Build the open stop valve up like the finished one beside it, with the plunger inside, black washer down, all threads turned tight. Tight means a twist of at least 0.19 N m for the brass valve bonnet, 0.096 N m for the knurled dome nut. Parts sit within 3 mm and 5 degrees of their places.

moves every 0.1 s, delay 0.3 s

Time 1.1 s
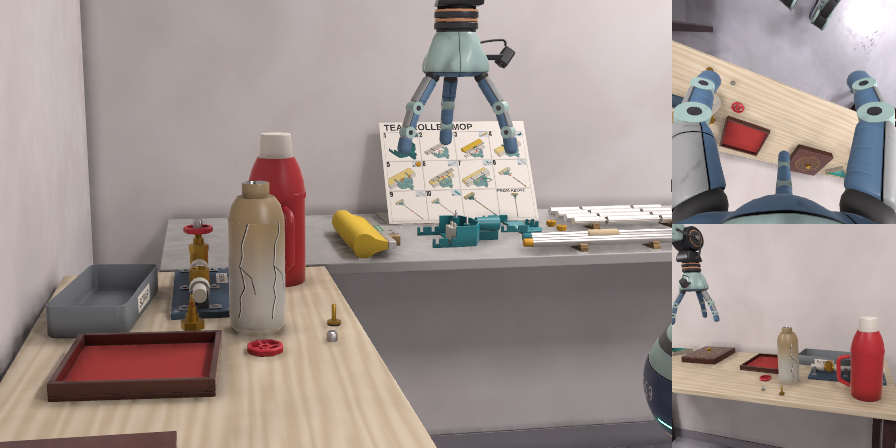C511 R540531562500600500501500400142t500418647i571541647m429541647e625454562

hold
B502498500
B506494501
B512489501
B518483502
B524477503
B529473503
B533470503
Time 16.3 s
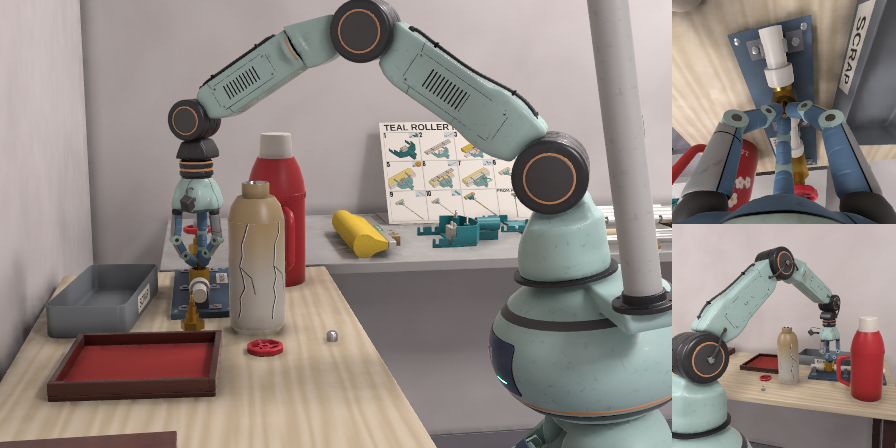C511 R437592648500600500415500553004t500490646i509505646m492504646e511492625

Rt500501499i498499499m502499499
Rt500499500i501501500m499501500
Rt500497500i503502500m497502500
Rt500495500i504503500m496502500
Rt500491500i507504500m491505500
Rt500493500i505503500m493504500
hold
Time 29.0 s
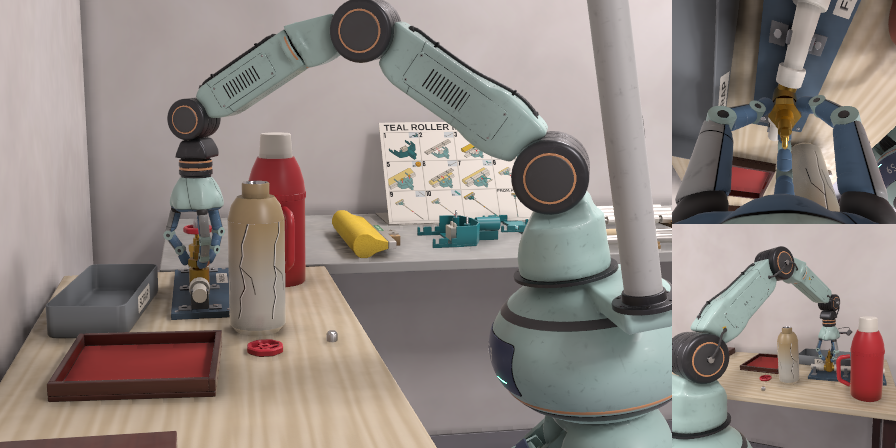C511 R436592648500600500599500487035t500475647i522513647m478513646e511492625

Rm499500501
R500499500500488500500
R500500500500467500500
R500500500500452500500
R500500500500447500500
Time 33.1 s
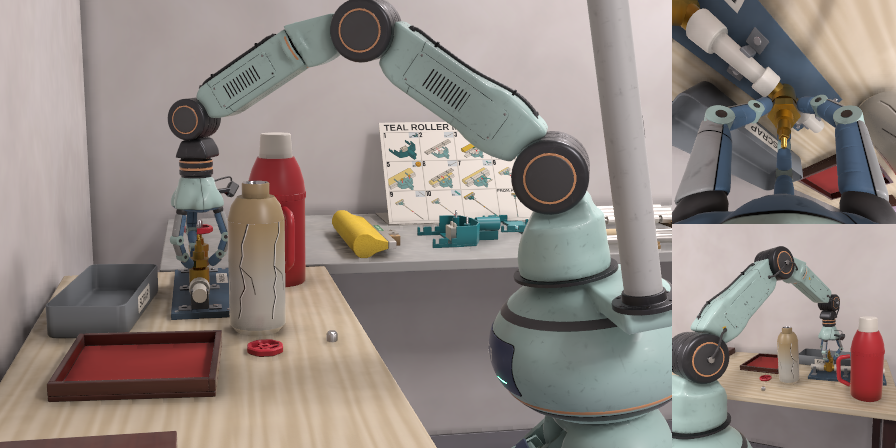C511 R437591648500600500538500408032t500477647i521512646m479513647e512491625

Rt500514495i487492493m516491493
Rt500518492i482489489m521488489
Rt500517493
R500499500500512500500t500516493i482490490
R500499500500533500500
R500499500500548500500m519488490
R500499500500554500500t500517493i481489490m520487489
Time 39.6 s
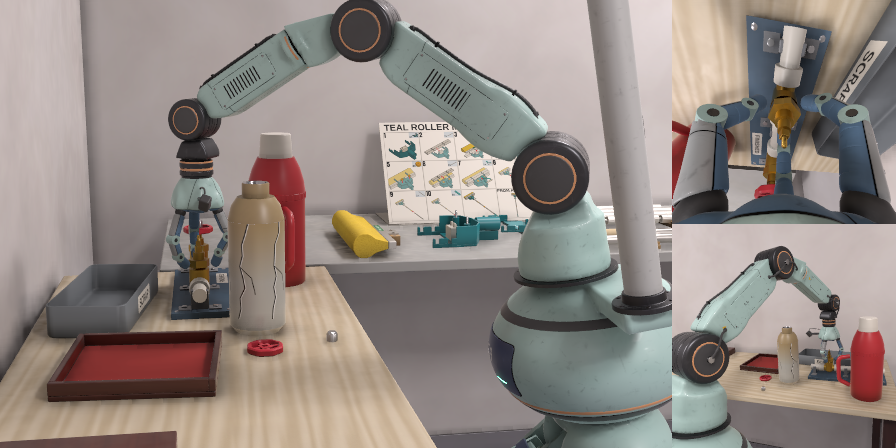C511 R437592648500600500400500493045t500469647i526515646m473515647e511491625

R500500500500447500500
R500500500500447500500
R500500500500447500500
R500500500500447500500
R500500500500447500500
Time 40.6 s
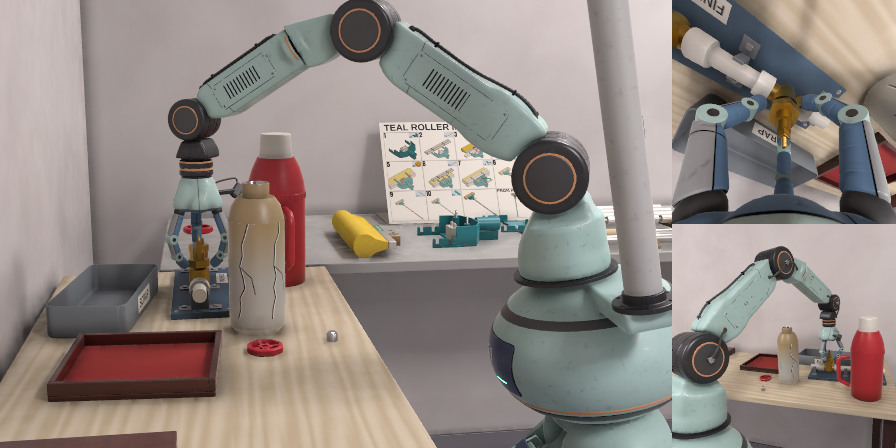C511 R437592648500600500537500407045t500469647i526515646m473515647e512491625

R500500500500500500500t500505500i496497500m505498500
hold
Rt500505500i496498500m505497500
Rt500505500i496498500m505497500
Rt500505500i496498500m505497500
Rt500505500i496498500m501500500
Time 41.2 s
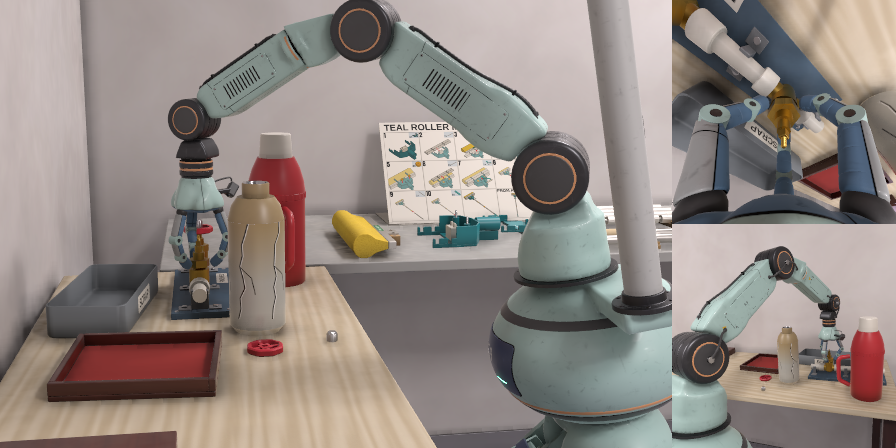C511 R437592648500600500538500408037t500474647i523513647m477513647e512491625

Rt500501499i499500500m502499499
Rt500509496i490494495m512493494
Rt500515493i482489490m520488489
Rt500516493i481489490m521488489
R500500500500504500500
R500500500500522500500m519488490
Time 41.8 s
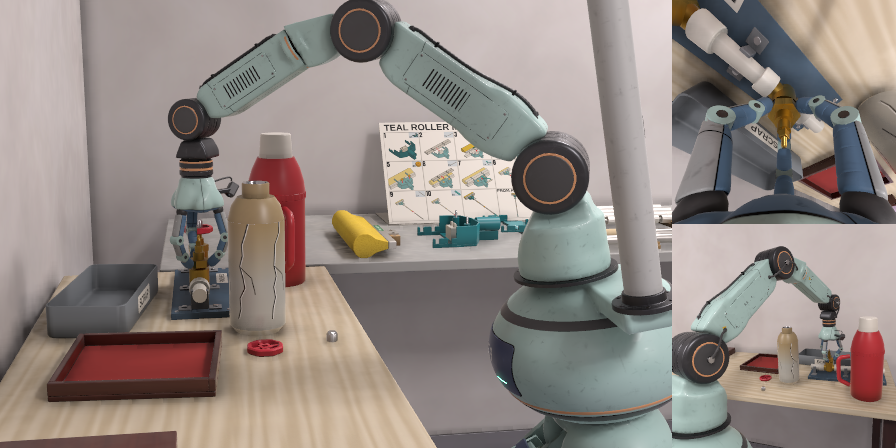C511 R437592648500600500538500407029t500478646i519511646m481511646e511491625

R500499500500542500500
R500500500500552500500
R500500500500553500500t500518492i479489489m521486488
R500500500500553500500t500520491i477487487m524485486
R500500500500553500500t500522489i475486484m526484483
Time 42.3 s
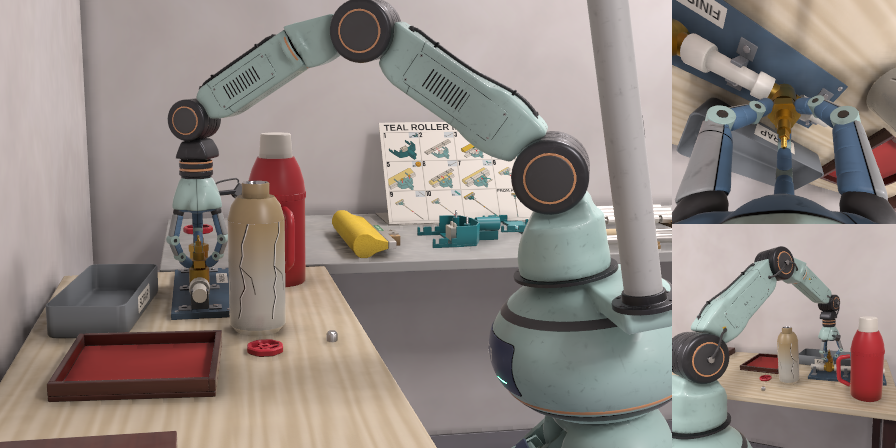C511 R436592648500600500496500400028t500478646i519511646m481511646e511491625

R500499500500554500500t500521489
R500499500500554500500
R500500500500553500500m525483484
R500499500500554500500
R500499500500554500500
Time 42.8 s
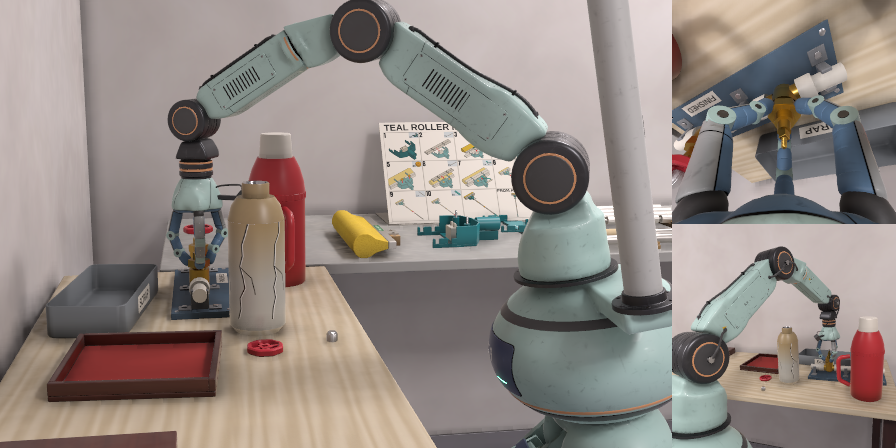C511 R437592648500600500414500449028t500478646i519511646m481512646e511492625

R500500500500554500500
R500499500500553501500
R500499500500554501500
R500499500500554500500
R500499500500553500500
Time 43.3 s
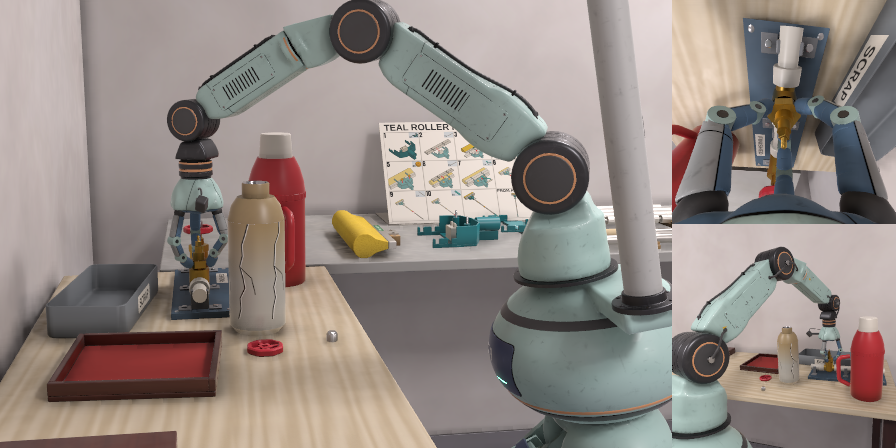C511 R437592648500600500411500546028t500478646i519511646m481511646e511492625

R500499500500554500500
R500499500500553500500
R500500501500553500500
R500499500501553500500
R500499500501554500500
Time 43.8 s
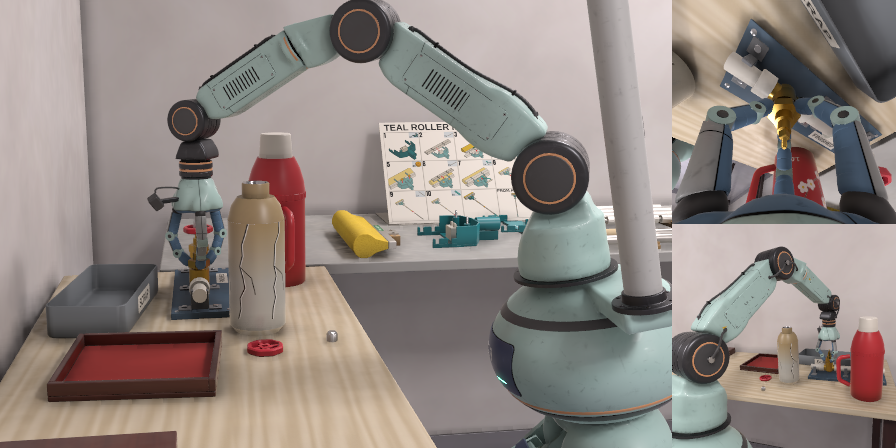C511 R437592648500600500502500600028t500478646i519511646m481511646e511492625

R500500500500554501500
R500499500500553501500
R500499500500553500500
R500499500500554500500
R500499500500550500500
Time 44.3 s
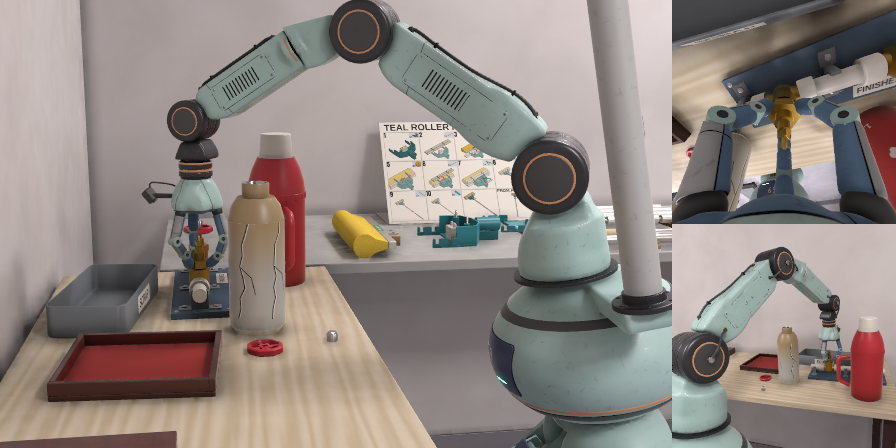C511 R436592648500600500580500560028t500478646i519511646m481511646e511492625

R500499500501531500500
hold
R500499500500501500500t500519491i477488487m523484486
Rt500515494i482491491m518487490
R500499500500500500500t500511495i486493493m514490493
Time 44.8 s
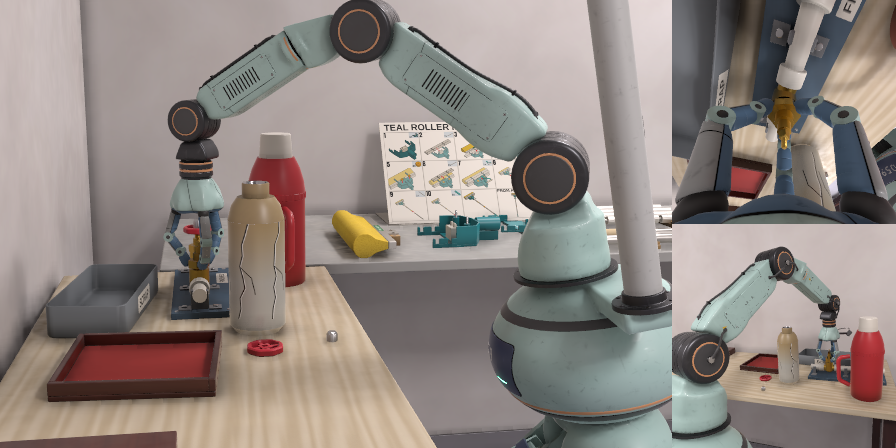C511 R436592648500600500599500487028t500478646i519511646m481511646e511492625

Rt500504498i495497498m505496498
Rt500499500i501500500m500501500
Rt500497500i502501500m498501500
Rt500496500i504502500m496502500
Rt500493500i506503500m494503500
Rt500495500
Ri503502500
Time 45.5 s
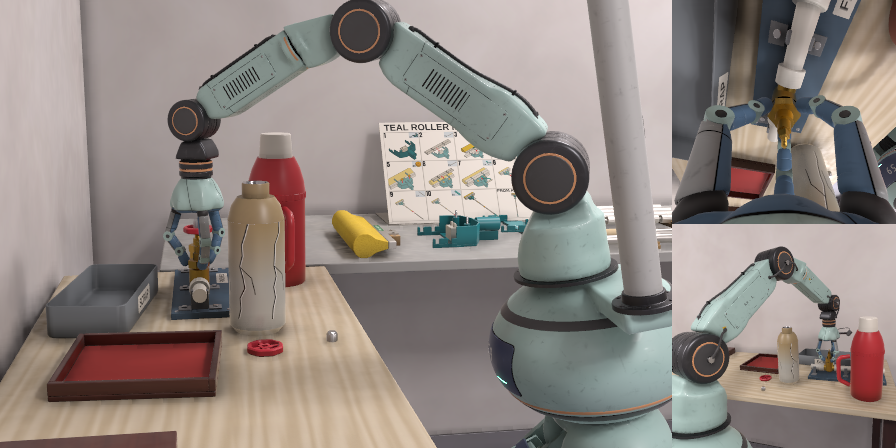C511 R436592648500600500599500487033t500475647i521512646m479513647e511492625

R501500500500496500500
R501500500500478500500
R500500500500458500500
R500500500500448500500
R500500500500447500500
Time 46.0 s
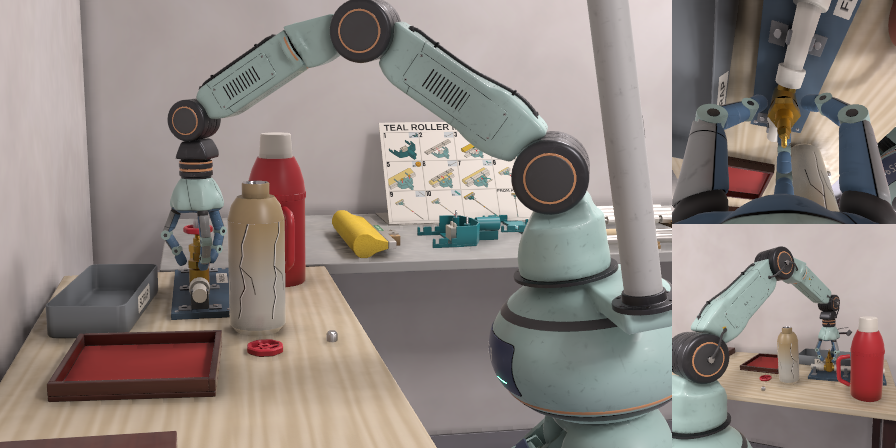C511 R437592648500600500600500493045t500470646i526515646m473515647e512491625

R500500500500447500500
R500500500500446499500
R500500500500446499500
R500500500500446500500
R500500500499447500500
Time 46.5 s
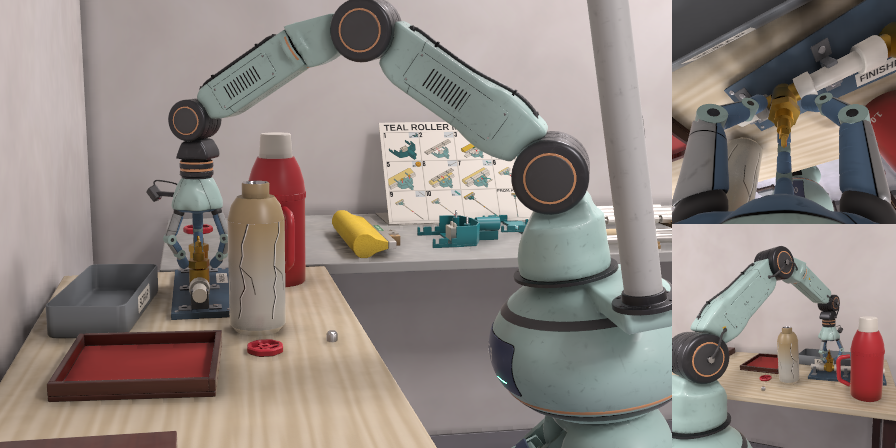C511 R437592648500600500555500584045t500470646i526515646m473516647e511491625

R500500500499447500500
R500501501500447500500
R500500501500446500500
R500500500500447500500
R500500500500447500500
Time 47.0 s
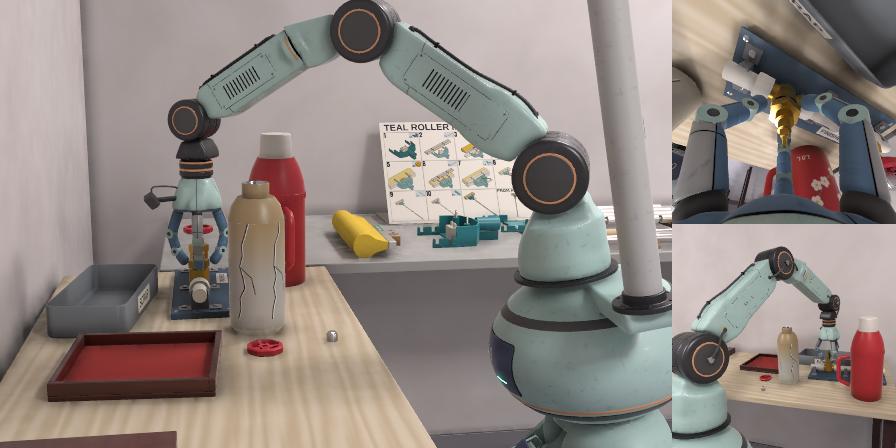C511 R437592648500600500467500594045t500470646i526515646m473516647e511492625

R500500500500446500500
R500500500500446500500
R500500500500447500500
R500500500500447499500
R500500500500447499500
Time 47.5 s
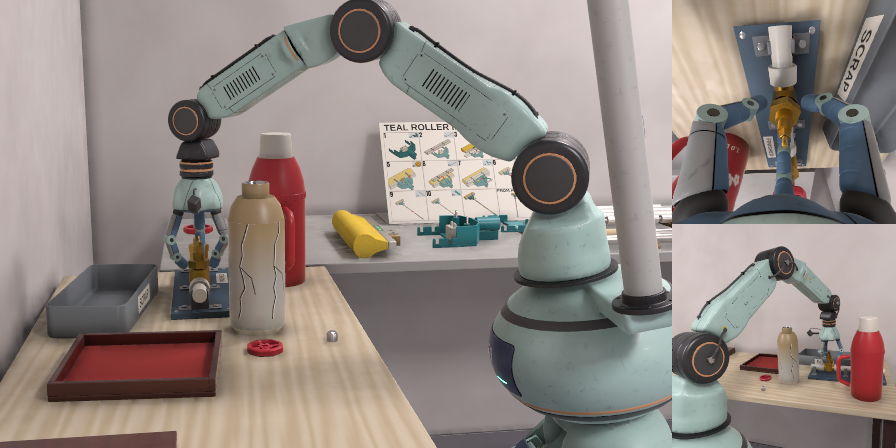C511 R437592648500600500401500513045t500470646i526515646m473516647e511491625

R499500500500447500500
R500500500500447500500
R500500500500446500500
R500500499500447500500
R500500500500446500500
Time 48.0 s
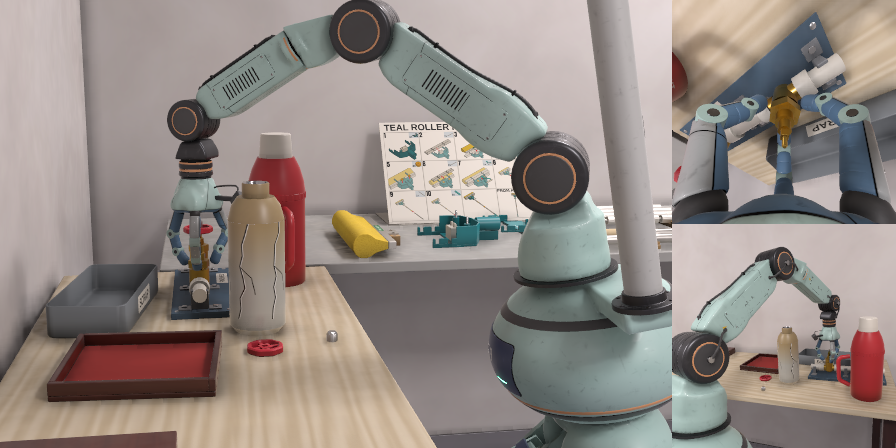C511 R436592648500600500429500430045t500470646i526515646m473516647e511492625

R500500500500446500500
R500500500500450500500
R500500500500469500500
R500500500500489500500
hold
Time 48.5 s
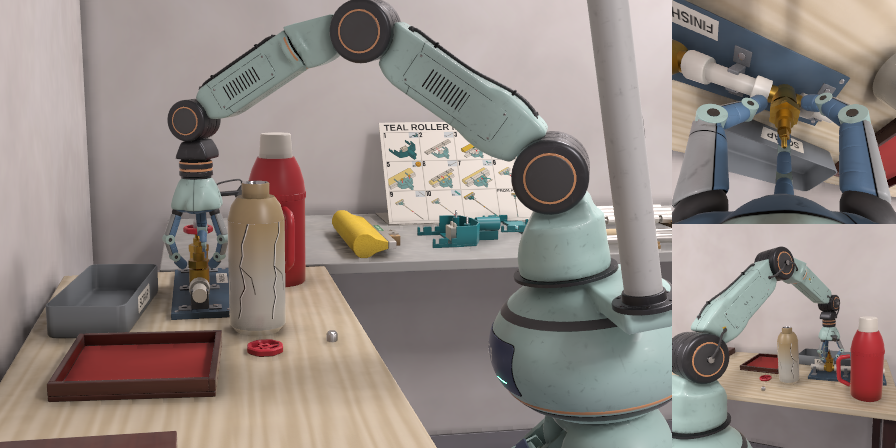C511 R437592648500600500521500402045t500470646i526515646m473516647e511492625

hold
Rt500505500i496498500m505497499
hold
Rt500505500m505497500
Rt500505500i496498500m504498500
Rt500505500i496498500m504498500
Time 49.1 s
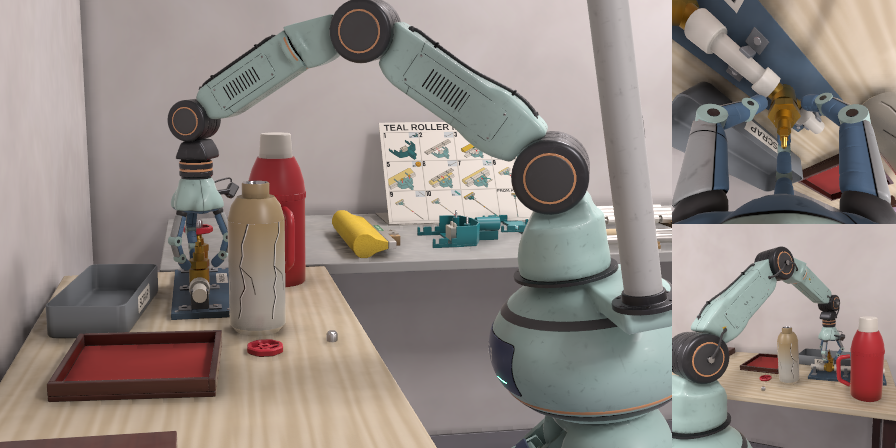C511 R437592648500600500538500408041t500472646i525515646m475514647e511492625

Rt500502500i496498500m504497500
Rt500499500i496497500m500499500
Rt500508496i491495496m510494495
Rt500517492i482489490m520489489
Rt500518492i482489489m521488488
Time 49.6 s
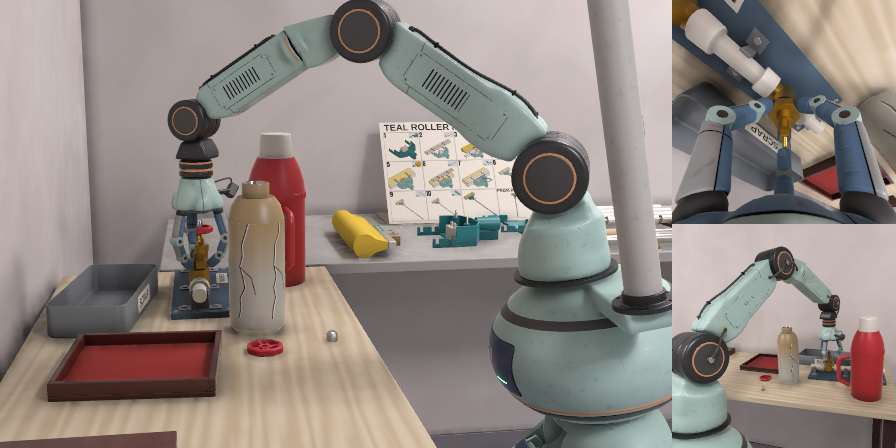C511 R437592648500600500538500407030t500477647i520512647m479512647e511492625

R500499500500512500500t500516494i483490491m519489490
R500499500500533500500
R500500500500548500500
R500500500500553500500t500516493i482489490m519488490
R500500500500554500500t500518491i479488487m522486487
R500500500500554500500t500520490i476487486m524484485
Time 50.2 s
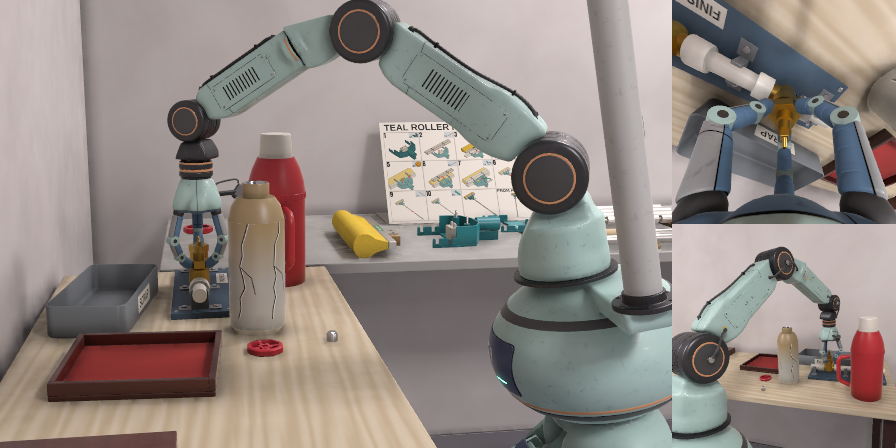C511 R437592648500600500497500400028t500479646i519511646m481512646e511492625

R500500500500554500500t500521489i475486484m525484484
R500499500500554500500
R500499500500554500500
R500499500500554501500
R500499500500554501500
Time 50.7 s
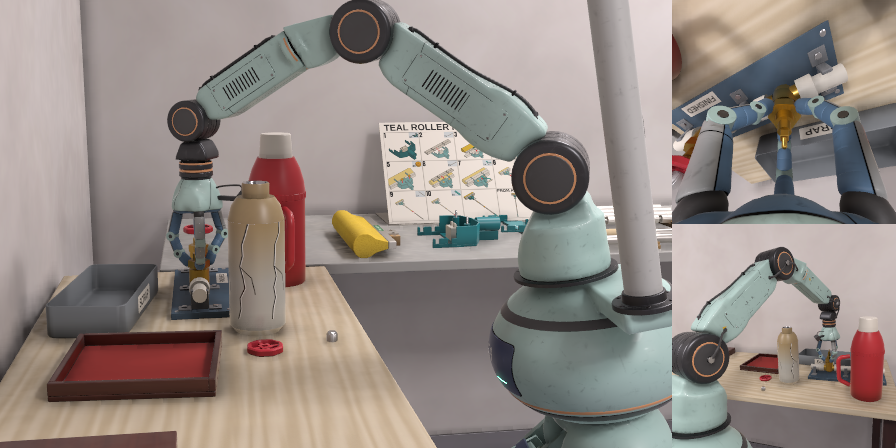C511 R437592648501600500409500458028t500479646i519511646m481512646e511492625

R499499500500554500500
R499499500500554500500
R500499501500554500500
R500499501500554500500
R500499501501553500500
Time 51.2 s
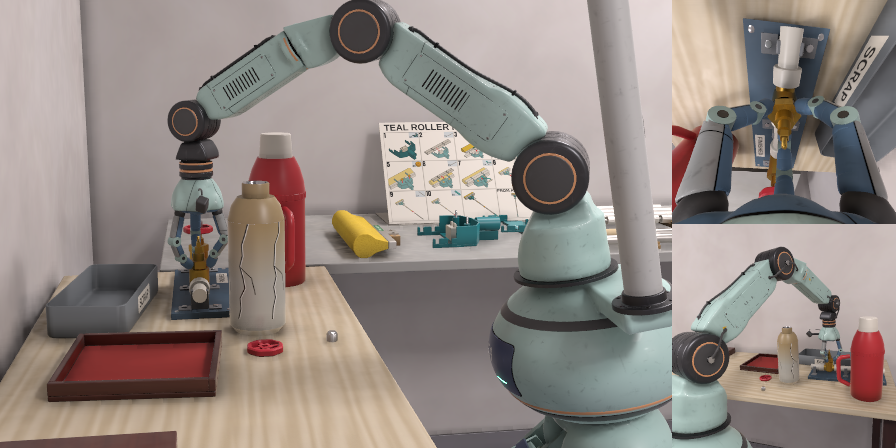C511 R437592648500600500416500555028t500479646i519511646m481512646e511492625

R500499501501554500500
R500499501500553501500
R500499501500553501500
R500499501500555500500
R500499501500554500500
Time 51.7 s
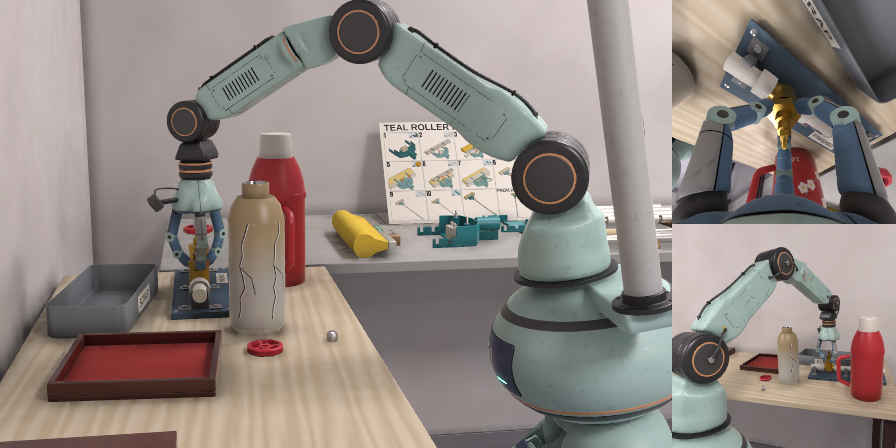C511 R436592648500600500491500600028t500479646i519511646m481511646e511492625

R501499501501554500500
R501499500501554500500
R500500500500553500500
R501499500500554500500t500521490i475487485m524483485
R501499500500553500500
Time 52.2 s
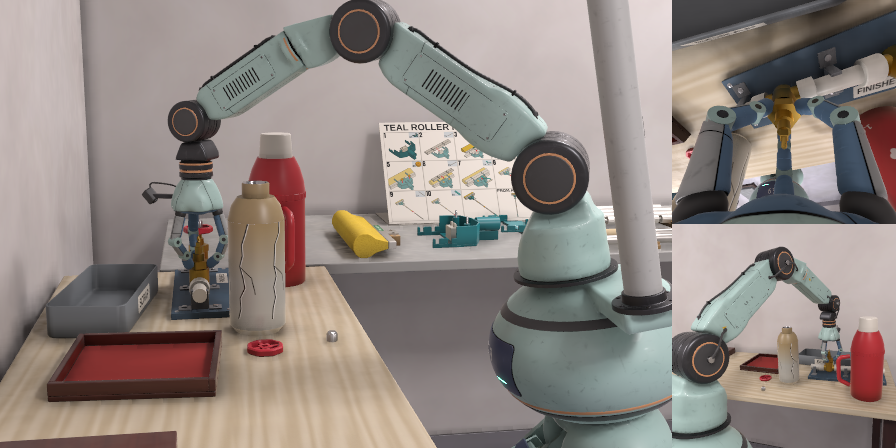C511 R436592648500600500580500561028t500479646i519511646m481511646e511492625

R501499500500541500500
R501499500500521500500
hold
hold
Rt500516492i481489489m519488489
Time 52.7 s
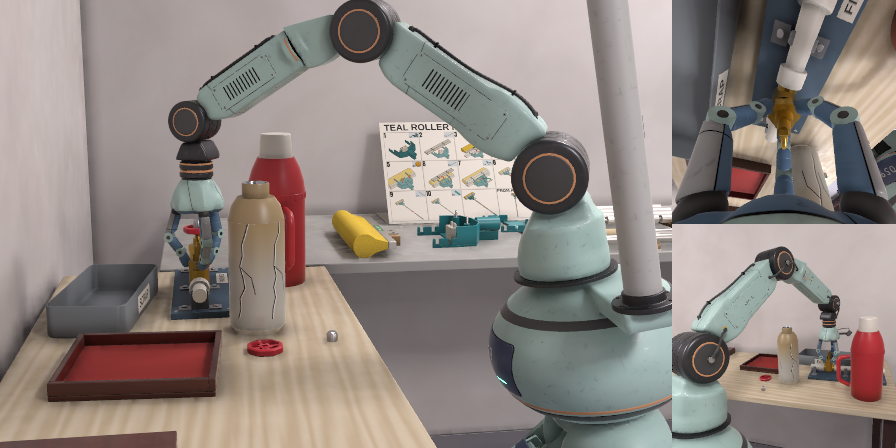C511 R436592648499600500599501487028t500479646i519511646m480511646e511492625

Rt500506498i493496497m507496497
Rt500499500i501500500m499500500
Rt500497500i503502500m497502500
R500500500t500496500i504503500m496502500
Rt500493500i506504500m494504500
Ri505502500m496503500
Rt500497500
R500500500500497500500
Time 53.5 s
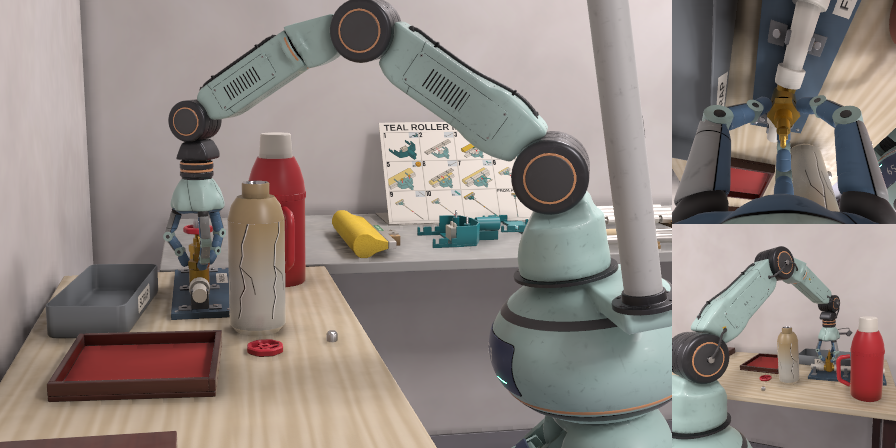C511 R437592648500600500599500487036t500474647i522514646m477513646e511492625

R500500500500478500500
R500500500500458500500
R500500500500448500500
R500500500500447500500
R500500500500447500500i500500501
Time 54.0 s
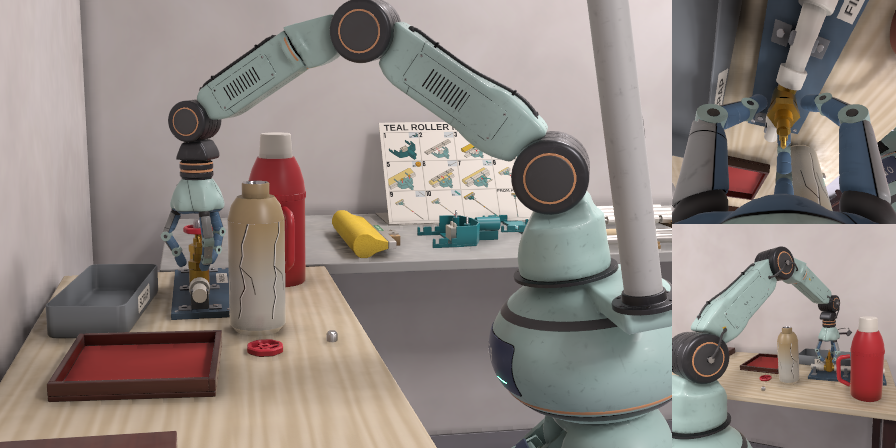C511 R437592648500600500599500510045t500469647i526515646m474515646e511492625

R500500500500447500500
R500500500500446500500
R500500500500446500500
R500500500500446500500
R500500500500446500500
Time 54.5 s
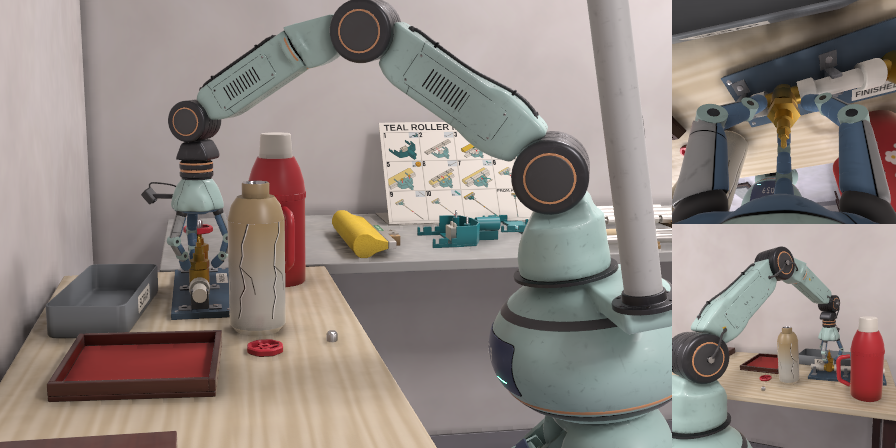C511 R437592648500600500546500589045t500469647i527515647m474515646e511492625

R500500500500447500500
R500500500500448499500
R500500500500447499500
R500500500500446500500
R500500500500446500500
